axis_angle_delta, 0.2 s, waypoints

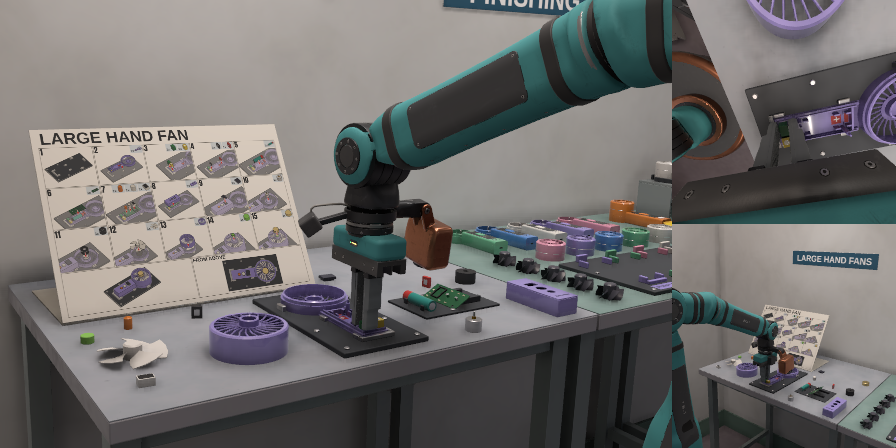R 446 228 35, -1 2 -100, 92 39 0, 14. Camera -556 429 373, 97 -15 -20, -15 -99 2

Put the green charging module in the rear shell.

position: 0.0 0.0 0.0; gripper: 2.6
